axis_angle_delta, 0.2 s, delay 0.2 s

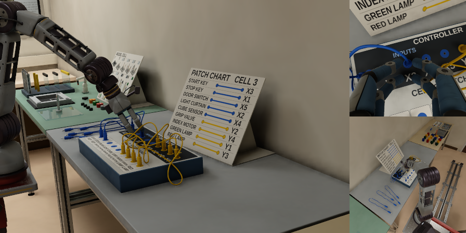R 761 -315 84, 44 -11 -89, -23 -97 0, 17, tips 19 -17 146, 18 16 146, -18 15 146, -18 -15 146. Base. Camera 220 -1824 510, 41 88 -23, 90 -43 -6

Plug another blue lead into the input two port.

position: -0.6 0.1 3.3; rotation: 0.17 0.98 0.01 2.8; gripper: 1.8; thumb: 0.0 0.0 0.0; index: 0.0 0.1 0.0; middle: 0.0 0.2 0.0; ring: 0.0 -0.1 0.0
base: 0.0 0.0 0.0
